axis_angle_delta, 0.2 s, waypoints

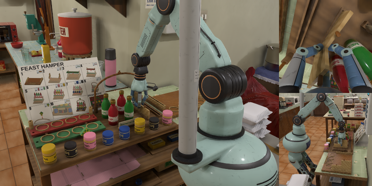R 466 1 61, 1 0 -100, 3 100 0, 10, tips 0 -14 148, 10 7 148, -11 7 148. Base. Camera -491 666 634, 75 -52 -40, -56 -83 3

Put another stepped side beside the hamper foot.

position: 0.0 0.0 0.1; rotation: -0.99 0.16 0.03 0.5; gripper: 0.0; thumb: 0.0 0.6 -0.4; index: -0.8 -0.5 -0.5; middle: 1.1 -0.6 -0.5
base: 0.0 0.0 0.0
